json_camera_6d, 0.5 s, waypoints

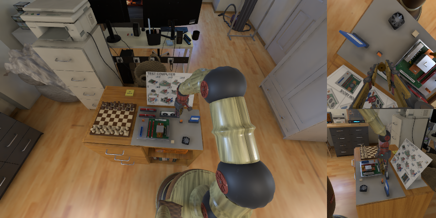R 123 36 982, 0 55 84, -78 53 -34, 24. Camera 965, 0 -55 -84
{"arm": {"position": [0.123, 0.036, 0.982], "rotation": [0.627, 0.652, -0.427, -0.779, 0.527, -0.339], "gripper": 0.024}}

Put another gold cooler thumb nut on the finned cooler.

{"arm": {"position": [0.068, 0.049, 0.967], "rotation": [0.982, -0.162, 0.101, 0.191, 0.821, -0.538], "gripper": 0.015}}
